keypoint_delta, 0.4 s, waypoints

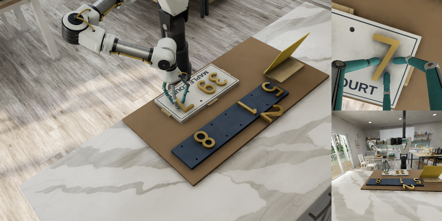R -56 1132 1147, 8 100 -5, -89 6 -45, 32, tips 0 -23 200, 19 11 199, -20 12 199. Base. Camera 1177, -7 71 70, 100 10 0

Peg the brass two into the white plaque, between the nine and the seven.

R522459495498501505501500498t500500500i500500500m500499500 B500500500
